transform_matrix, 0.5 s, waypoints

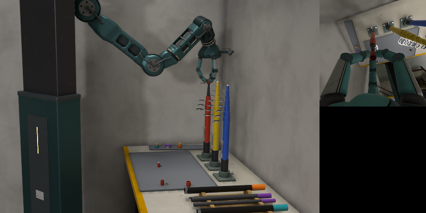R 487 -328 362, 0 0 -100, -100 -2 0, 15, tips 0 -15 152, 14 8 152, -14 8 152. Base. Camera -1062 -1232 548, 79 59 -17, 61 -80 1
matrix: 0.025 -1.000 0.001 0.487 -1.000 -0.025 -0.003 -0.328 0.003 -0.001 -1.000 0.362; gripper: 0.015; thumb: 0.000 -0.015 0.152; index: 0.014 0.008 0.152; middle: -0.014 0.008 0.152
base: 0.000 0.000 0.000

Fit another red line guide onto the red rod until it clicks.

matrix: 0.025 -1.000 0.000 0.487 -1.000 -0.025 -0.002 -0.328 0.002 0.000 -1.000 0.314; gripper: 0.012; thumb: 0.000 -0.014 0.151; index: 0.013 0.006 0.151; middle: -0.013 0.007 0.151
